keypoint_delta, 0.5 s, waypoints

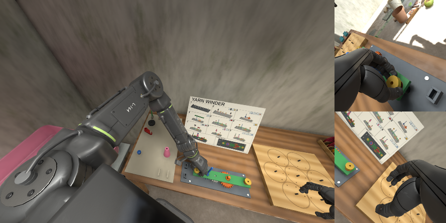R 494 488 44, 0 100 0, 8 0 100, 48, tips 13 9 105, 20 70 105, 6 70 105, -9 34 55, -18 33 50. L 156 633 182, 0 100 0, -83 0 55, 21, tips 14 -18 104, 20 -51 105, 5 -54 104, -8 -36 47, -18 -35 43. Base. Camera 700, 0 72 70, 100 0 0

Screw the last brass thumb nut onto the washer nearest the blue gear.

R501500500t500500500i500499500m500499500r500500500l500500500 L502500502516501498479501502t496484496i499503499m500504499r500501500l501501501 B500500500
